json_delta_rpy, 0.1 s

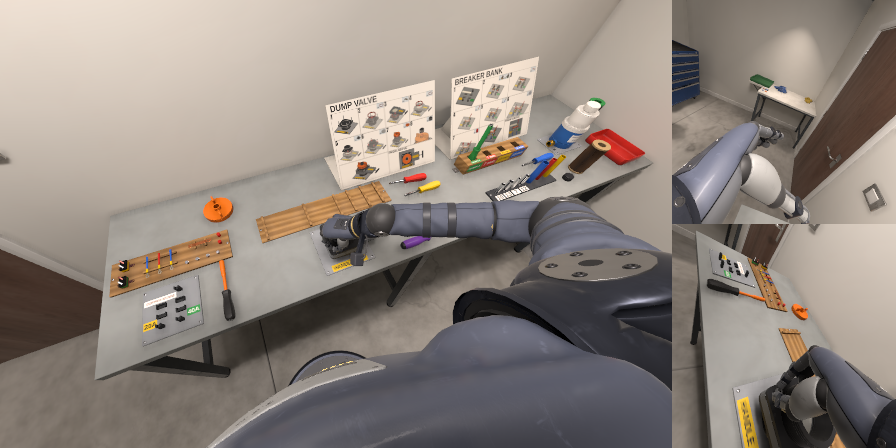R 435 -150 957, 4 3 -100, 71 70 5, 0, tips 16 36 124, 17 55 126, 6 45 63, -10 43 56, -22 42 51. L 398 404 1463, 74 40 -54, 48 -88 0, 96, tips 15 12 123, 21 -106 124, 4 -106 125, -13 -107 122, -28 -104 102. Base. Head -22 57. Camera 114 -27 1616, 50 -21 -84, -38 -92 0

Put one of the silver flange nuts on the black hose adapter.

{"right": {"position": {"x": 0.4, "y": -1.0, "z": -0.6}, "grip": 0.01}}
